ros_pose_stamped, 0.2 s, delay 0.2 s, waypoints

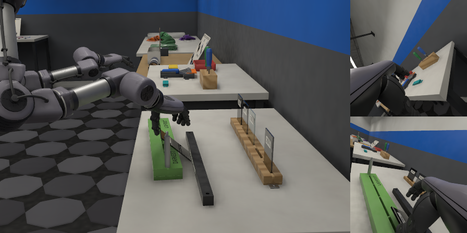R 443 -309 107, 22 32 -92, 95 15 27, 66, tips 15 6 125, 24 87 125, 5 88 125, -14 88 122, -37 87 109. L 599 334 157, 55 25 -80, -80 -11 -59, 96, tips 15 12 123, 26 -105 124, 5 -106 125, -16 -106 122, -40 -102 103. Base. Camera -152 -1309 472, 51 81 -28, 85 -53 -2
right_pose: {position: {x: 0.4425, y: -0.3095, z: 0.1074}, orientation: {x: -0.623, y: -0.757, z: -0.195, w: 0.018}}
right_gripper: {position: 0.0663}
right_thumb: {thumb_x: 0.0148, thumb_y: 0.0063, thumb_z: 0.1245}
right_index: {index_x: 0.0242, index_y: 0.0874, index_z: 0.1255}
right_middle: {middle_x: 0.0050, middle_y: 0.0878, middle_z: 0.1254}
right_ring: {ring_x: -0.0144, ring_y: 0.0878, ring_z: 0.1216}
right_little: {little_x: -0.0365, little_y: 0.0873, little_z: 0.1092}
left_pose: {position: {x: 0.5989, y: 0.3340, z: 0.1566}, orientation: {x: -0.731, y: 0.603, z: -0.138, w: 0.287}}
left_gripper: {position: 0.0960}
left_thumb: {thumb_x: 0.0150, thumb_y: 0.0120, thumb_z: 0.1231}
left_index: {index_x: 0.0259, index_y: -0.1054, index_z: 0.1244}
left_middle: {middle_x: 0.0050, middle_y: -0.1062, middle_z: 0.1253}
left_ring: {ring_x: -0.0161, ring_y: -0.1063, ring_z: 0.1217}
left_little: {little_x: -0.0397, little_y: -0.1020, little_z: 0.1032}
base: {forward: 0.0000, left: 0.0000, turn_left: 0.000}

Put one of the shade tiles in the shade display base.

right_pose: {position: {x: 0.4425, y: -0.3074, z: 0.0921}, orientation: {x: -0.753, y: -0.603, z: -0.262, w: -0.012}}
right_gripper: {position: 0.0659}
right_thumb: {thumb_x: 0.0149, thumb_y: 0.0058, thumb_z: 0.1245}
right_index: {index_x: 0.0244, index_y: 0.0870, index_z: 0.1255}
right_middle: {middle_x: 0.0050, middle_y: 0.0877, middle_z: 0.1253}
right_ring: {ring_x: -0.0147, ring_y: 0.0873, ring_z: 0.1216}
right_little: {little_x: -0.0368, little_y: 0.0879, little_z: 0.1089}
left_pose: {position: {x: 0.5990, y: 0.3342, z: 0.1568}, orientation: {x: -0.731, y: 0.603, z: -0.138, w: 0.287}}
base: {forward: 0.0001, left: -0.0002, turn_left: 0.000}
